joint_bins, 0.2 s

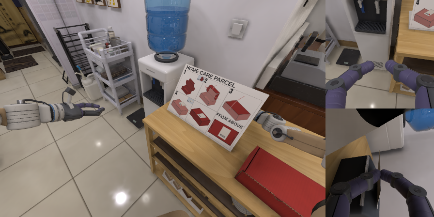R joints 26 58 -52 53 21 30 87, 559 -550 106, 97 22 -13, 17 -19 97, 0, tips 0 -6 145, 0 6 146. L joints 57 36 -45 89 -52 -14 157, 576 135 197, 57 -63 -53, -74 -67 0, 16, tips 0 16 146, 0 -16 147. Torso joints 497. Base. Camera 102 -24 582, 70 -19 -68, -27 -96 0

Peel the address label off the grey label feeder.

128 141 129 146 124 120 131 1 128 128 128 128 128 128 128 128 128 128 128 128 128 31 128 128 128 128 128 128 128 128 128 128
